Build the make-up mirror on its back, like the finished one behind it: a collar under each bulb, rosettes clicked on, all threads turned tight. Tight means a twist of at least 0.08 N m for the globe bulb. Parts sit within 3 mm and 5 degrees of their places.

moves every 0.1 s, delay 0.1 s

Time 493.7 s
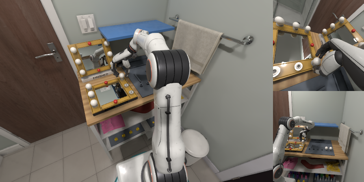C545 R475622412500600501400500504045t521533676i533600678m509600678r486558594l470556584e523548316 E480545

R501499499499473500500t500507500i500491500m500491500l500500501
R500499499499485500500t499508501i500490501m500490501r500500502
R500499499498498500500t500502500i500499500m500499500r500501500
R500500499499512500500t501509497i499499498m500499498r500501497l501500497
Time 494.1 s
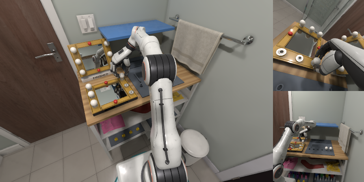C545 R475622412500600501404500471032t522539677i534591678m509592678r486557594l470556585e521554324 E480545

R500501499500525499500t502518494i499495497m499495496r500500496
R500499499500535500500t502519495i499493498m499493497r500500496l501501496
R500498499500541500500t502519495i499491498m500492497r500500496l501501496
R500498499501541500500m500492498r500500496
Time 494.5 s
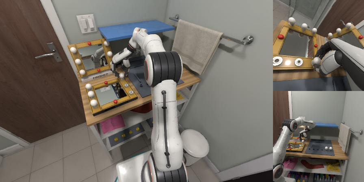C545 R475623412500600499401501512029t522541676i533591677m508592676r486557589l470556581e523544311 E480545

R500498499502538500500t501519495r500501496l500501497
R500498499502536500500r500501496l500501497
R500498499502532500500r500501496l500501497
R500498499502527500500r499501496l500501497
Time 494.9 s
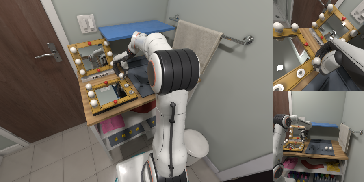C545 R475623412500600498423501564029t522541676i533591677m509591677r486558584l470558576e524537296 E480545

R500498499502525499500
R500499499501524499500r499501497l500501497
R500499500501524499500
R500499500501524499500r500502498
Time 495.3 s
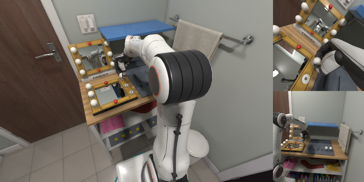C545 R475623412499600499452501588029t522541676i533591677m509591677r486559580l469559573e523535289 E480545

R500498500501523499500
R500499500501523499500
R500499500501524499500
R501499500500526499500
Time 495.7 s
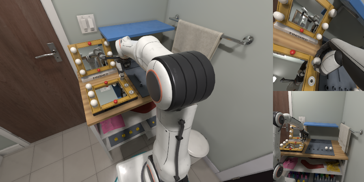C545 R475623412499600499486500599029t521541676i533591677m509591677r486560579l469559572e522535287 E480545

R501499500500527499500
R501498500501528498500
R501498500500534498500
R501499501500541499500
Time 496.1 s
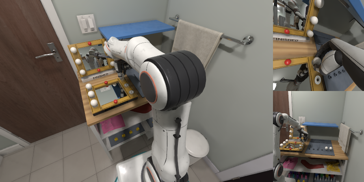C545 R476623412499600500522500597029t522541676i533591677m509591677r486560579l469559572e519535289 E480545

R502498501500545499500
R502498501500545498500
R502498501499542498500t501512497i499495499m500495498
R502498500499537499500t500502500i500499500m500499500
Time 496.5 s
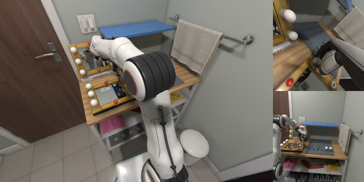C545 R476623412499600500576500565029t522540676i533590677m509591677r486560579l469559572e509541300 E480545

R502498500500528499500t500499500i500501500m500501500
R502498500500514499500t500499500i500502500m500502500
R502499500499505500500t500499500i500503500m500503500
R502499500499501500500t501499500i500503500m500503500
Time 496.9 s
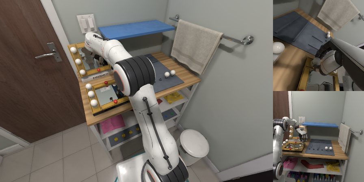C545 R476623412500600501596500528033t521537676i533592677m509592677r486560579l469559572e501549310 E480545

Rt501495499i500507500m500507500r500499502l501498503
Rt501494499i500507500m500507500r500498505l500498505
Rt500495500r500498510l501496506
R501499499500495500500t500498501r500498508l501498507
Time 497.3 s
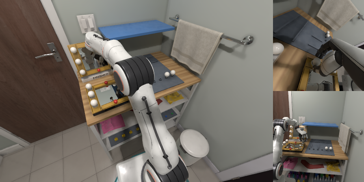C545 R476623412500600500596500527047t522532676i533600677m509600677r486559583l469557576e501550311 E480545

R501499499500483500500t500500501r500500505l501500505
R501498499500471500500i500501501m500500501r500500503l500501504
R501498499500463501500r500500503l501500503
R500499499500458501500r500500503l500500502
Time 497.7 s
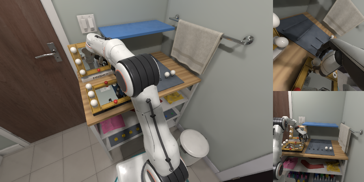C545 R476623412500600499587500549049t522531677i533601678m509601678r486558590l469556582e505545305 E480545

R500499499501455501500r500500502
R500498499501454501500l500500501
R501498498501460502500
R501498499501467502500
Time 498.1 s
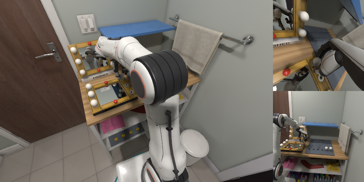C545 R475623413501600498531501595049t522531677i533602678m509601678r486558593l469556584e518536290 E480545

R501498499501472502500
R501498499501473502500
R501499499501475502500
R501498500501477501500
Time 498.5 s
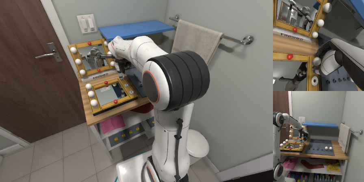C545 R475623412501600499492501600049t522531677i533602678m509601678r486558593l469555585e521535287 E480545

R501499500500477501500
R501499499500477501500
R501499499500477502500
R501499499500476502500
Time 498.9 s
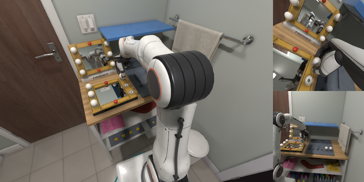C545 R475623412501600500458501591049t522531677i533602678m509601678r486558593l469555585e523535288 E480545

R501499500500475501500
R500499500500475501500
R500499500499472502500
R501499499499468502500
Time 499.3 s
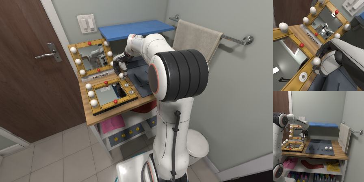C545 R475622412501600501428501569049t522531677i533602678m509601678r486558593l469555585e524537294 E480545

R501499499499466501500t500502500i500497500m500498500
R500499499499462501500t500504499i500497499m500498499
R500500500499458501500t500501500i500498500m500498500
R501500500499460501500t500506500i500494500m500494500
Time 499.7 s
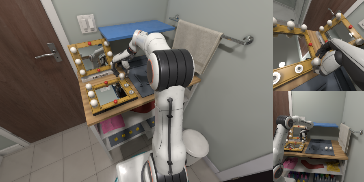C545 R475622412501600501401500515044t522534676i533599678m509599678r486558593l469555585e523545313 E480545

R501500499498465500500t499510500i500489500m500489500
R501499499498476500500t500511500i500494500m500494500
R500500499t500499500i500494500m500495500
R500500499498505500500t500505499i500496499m500498499l501500499
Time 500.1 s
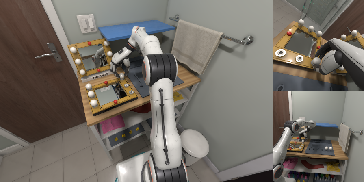C545 R476622412500600501404500471031t522540677i534593679m509592678r486558593l469555585e521554324 E480545

R500501499499518500500t501513496i499492497m500494497r500500496l501501496
R501500499500530500500t502523494i498490497m500491496
R500499499500539500500t503522494i498490497r500500496l501501496
R500499499501542500500t503522494i498489497m500490497r500500496l501501497
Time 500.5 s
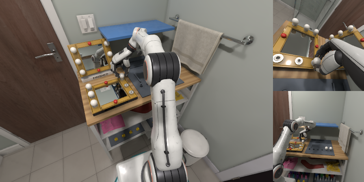C545 R475623412500600500400500496029t521540676i534591678m509590677r486558590l470556581e523548317 E480545

R500499499501539500500r500500496l501501497
R500499499502536500500r500501496l500501497
R500499499502534500500r499501496l500500497
R500499499502530500500r499501496l500501497
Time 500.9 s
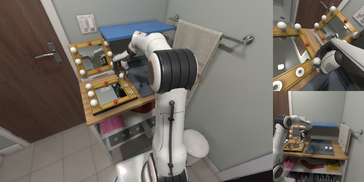C545 R475623412500600499415501553029t521540676i533590678m509590678r486558586l470558577e524539300 E480545

R500499499501526499500
R501500499501525499500r500501497l500501497
R500500499501524499500
R500500499501523499500r500502498l500501498
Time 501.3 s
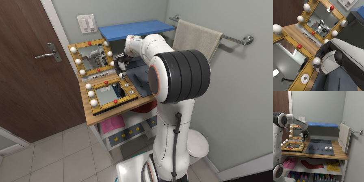C545 R475623412499600499448500586028t521540676i533590678m509590678r486559581l469559573e523535289 E480545

R500500499501523499500
R500500500500523499500
R500500500500523499500
R500500500500525499500
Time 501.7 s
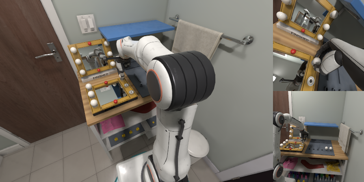C545 R475623412499600499477500597029t521540676i533590678m509590678r486560580l469560572e522535287 E480545

R501500500500527499500
R501500500500528499500
R501499500500531499500
R501499500500538498500
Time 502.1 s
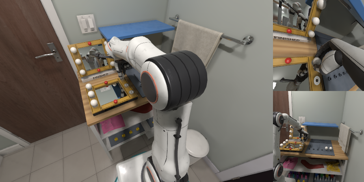C545 R475623412499600500522501597028t521540676i533590678m509590678r486560580l469560572e518536290 E480545

R501499500500543498500t504523493r499501499
R501499500500545499500
R501499501500545499500t503520495i499491498m499492497
R501499501499540499500t501508498i500496499m500497499
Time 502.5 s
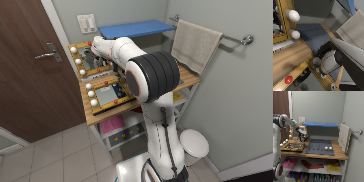C545 R476623412499600501577500564029t522540676i533590678m509589678r485561579l469560572e507543302 E480545

R501499500499532499500t499500500i500501500m500501500r501500500
R502499500499521499500t500499500i500502500m500501500
R501499500499509499500t501499500i500502500m500502500
Rt501499500i500503500m500502500
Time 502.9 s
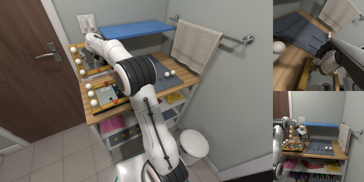C545 R476623412500600501596500529032t520537677i534591678m509591678r486561579l469560572e502549310 E480545

R501499500499500500500t501497500i500505500m500505500r499499501l500500501
Rt501492500i500509500m500509500r499499502l500499502
Rt501493500m500508500r500497509l501497507
Rt500497500r500497507l501497509
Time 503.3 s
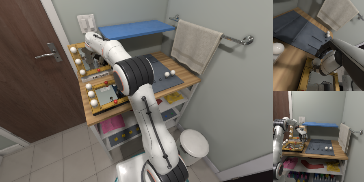C545 R476623413500600500596500528042t521534677i534597678m509597678r486560580l468559573e501550311 E480545

Rt500501500r500499504l501499505
R501500499500490500500r500498504l500500504
R501500499500477500500r500500503
R501498499500466501500r500500503
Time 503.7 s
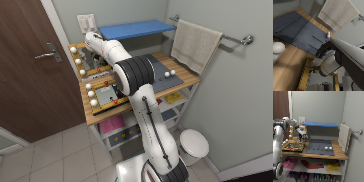C545 R476623412500600500594500533049t521531677i534601678m509601678r486557588l469557581e502549310 E480545

R501498499500459501500r500500503l501499502
R501498498501456501500r500500503
R500498498501455501500
R500498499501457501500r500501501
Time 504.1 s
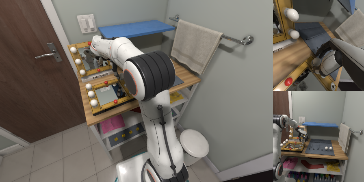C545 R476623413501600499561501580049t522531677i534601678m509601678r486556593l470556584e511539297 E480545

R501498499501464502500
R501498498501469502500
R501498499501471502500
R501499499501474502500
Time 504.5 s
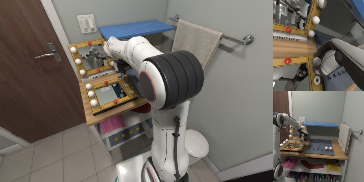C545 R475623412501600499508501600049t522531677i534601678m509601678r486557594l470556584e520535288 E480545

R501499500501476501500
R501498500501477501500
R501499499500477502500
R501499499500477502500
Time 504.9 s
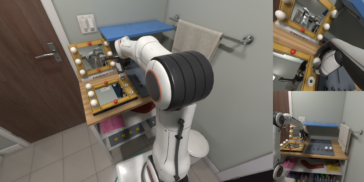C545 R475623412501600500466501594049t521531677i534601678m509601678r486557594l470556584e523535288 E480545

R501498500500476501500
R501498500500476501500
R501499499500476501500
R500499499500474502500
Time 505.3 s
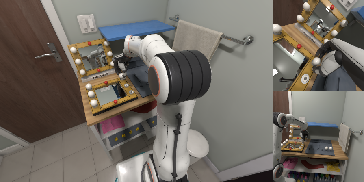C545 R475623412501600500435501576049t521531677i534601678m509601678r486557594l470556584e524536293 E480545

R500499499499470502500
R501499500499467501500
R501499500499464501500t500502500i500499500m500499500
R501500499499460501500t500508499i499496500m500496499r500500499l500500499
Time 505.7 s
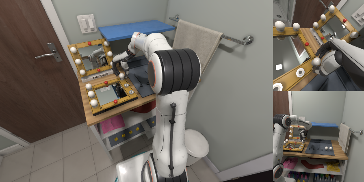C545 R475623412501600501410500544049t522531677i534601678m509601678r486557594l470556584e524539302 E480545

R501500499499458501500t500504500i500496500m500496500r499500500l500500501
R500500499498462500500t500508500i500492500m500492500
R500499499498469500500i500493500m500493500r500500501
R500500499498483500500t500506499i500497499m500498499r500500499l501500499
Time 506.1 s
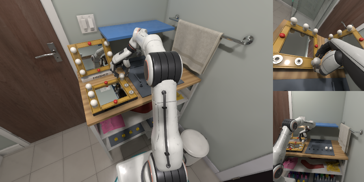C545 R475623412500600501402500481035t522538677i534595678m509595678r485557594l469556585e521552322 E480545

R500500499498497500500t501512496i499496498m500498498r500500496l501500496
R500500499499512500500t501520494i499492497m499494497
R500499499500524500500r500500496l501501496
R499499499500535500500t502520495i499491498m500493498r500500496l501501496
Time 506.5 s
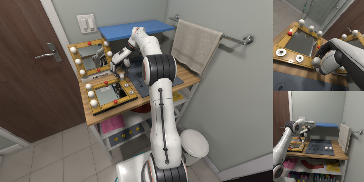C545 R476623412500600500401500484030t521541676i534593677m509592676r486557590l470556581e522550319 E480545

R499499499500542500500i499490498m500493498r500501496
R499499499501542500500r500501496l500501497
R499499499502538500500i498491498r500501496l500501497
R499499499502535500500r500501496l500501497
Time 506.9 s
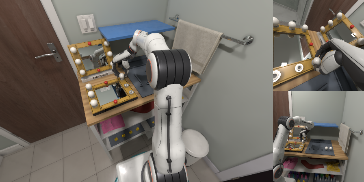C545 R475623412500600498409501541029t521541676i534592677m509591676r486557585l470557577e524540302 E480545

R500499499502532500500
R500499500502528500500r500501497l500501497
R500499500501525499500
R500499500501524499500r499502498
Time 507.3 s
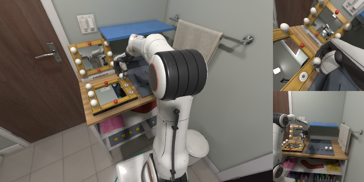C545 R475623412499600499433500574029t521541676i533592677m508591676r486558582l469558574e524536294 E480545

R500499500501524499500
R500499500501524499500
R500499500501523499500r500502499
R500499500501522499500
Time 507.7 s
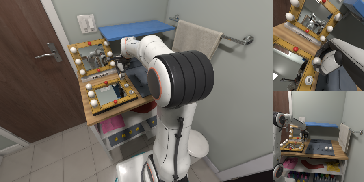C545 R475623412499600499469501595029t521541676i533592677m508591676r485560580l469559572e523535287 E480545

R500500500501523499500
R500500501501526499500
R500499501500528498500
R501499501500528498500
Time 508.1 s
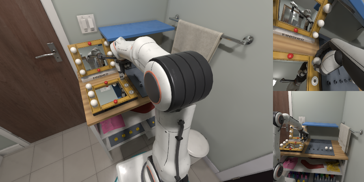C545 R475623412499600500500500600029t521541676i533592677m508591676r486561579l469559572e521535287 E480545

R501499501500533499500
R501499501500541499500
R502499501500545498500
R502499501500545498500
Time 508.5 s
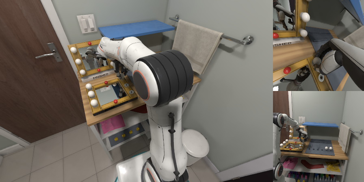C545 R475623412498600500550501587029t521541676i533592677m508591676r486561579l469559572e514537293 E480545

R502499501500542498500t502514497i499494499m500496499
R502499501499537499500t501503500i500499500m500499500
R502499500499529499500t500499500i500501500m500501500
R502499500499516499500i500502500m500502500
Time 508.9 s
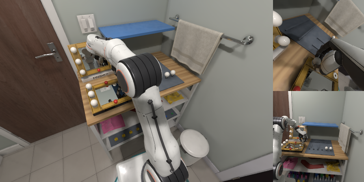C545 R476623412499600501593501536031t520539677i533592678m508591677r486561579l469559572e502548310 E480545

R502499500t501499500i500503500m500502500
Rt501499500i500503500m500503500
Rt501494500i500507500m500507500r500499502l500499502
Rt501493499r500495505l501496504
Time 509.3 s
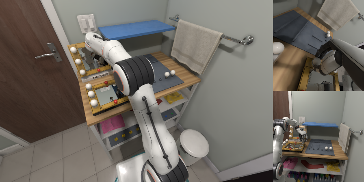C545 R476623412500600500596500528037t521536677i533596678m508595677r486561579l469559572e501550311 E480545

R501499500500501500500m500505501r500499507l501497507
Rt500498500r500499505l501499504
Ri500501500r500502506l501500503
R501499499500496500500m500501500r500501505l501500502
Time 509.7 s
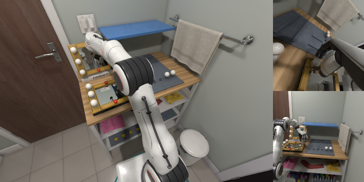C545 R476623412500600500596500527049t521530676i534601678m509601678r486559586l469556578e501550312 E480545

R501499499500484500500t500501500r500500503l501500502
R501499499500472500500r500499502l500500502
R500499498500463501500r500499502l500500503
R500499499500458501500
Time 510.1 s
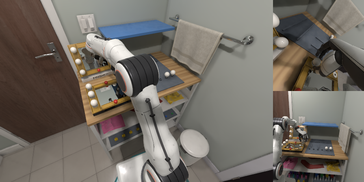C545 R476623413501600499588500548049t521531676i534601678m509601678r486559591l470556581e504546306 E480545

R501498499501455501500r500499502l501500503
R500498498501455502500
R501498498501460502500
R501498499501467502500
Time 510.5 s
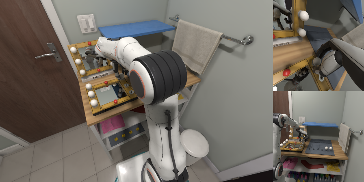C545 R475623412501600498532501595049t521531676i534602678m509602678r486557593l470555585e517536290 E480545

R501499499501471502500
R501498499501473502500
R501498499501475501500
R501498500501476501500
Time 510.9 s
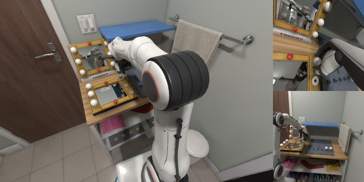C545 R475623412501600499488501599049t521531676i534602678m509602678r486557594l470555585e522535287 E480545

R501499500500477501500
R501499500500478502500
R501499499500477502500
R501498499500476501500
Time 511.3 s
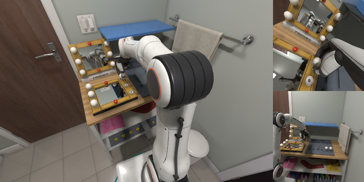C545 R475623412501600499459501591049t521531676i534602678m509602678r486557594l470555585e523535289 E480545

R501499500500476501500
R501499500500476502500
R500499499500473502500
R500499499499469501500
